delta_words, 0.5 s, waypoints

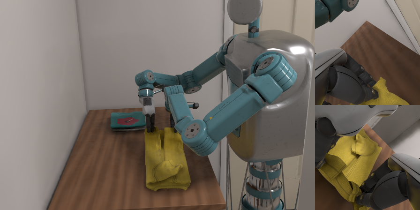R -48 590 1435, 0 100 3, 4 3 -100, 0, tips 14 35 125, 21 49 125, 5 51 126. L 58 590 1438, -1 100 7, 4 7 -100, 0, tips 14 -37 125, 21 -52 126, 3 -51 126. Base. Camera 683, -1 32 95, 100 3 0

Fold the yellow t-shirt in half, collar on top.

R right 3 up 48 near 66 tipaway 2t505533486i498479490m500489494 L right 3 up 48 near 66 tipaway 4 close 1t505467485i498521490m502511494 B500500500
